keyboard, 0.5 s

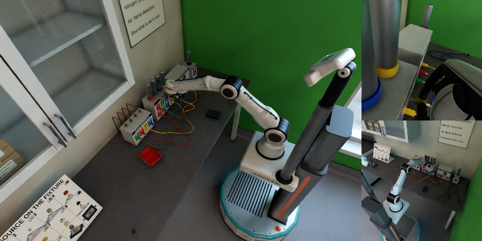R -134 1106 1275, -28 94 20, 57 0 82, 0, tips 23 52 154, 28 79 156, 9 64 88, -15 61 78, -32 60 72. Base. Camera 2049, -5 73 68, 100 7 0

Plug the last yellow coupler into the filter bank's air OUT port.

> a8 w4 thumb 3 14 -11 index 3 -13 -12 ring 0 0 2
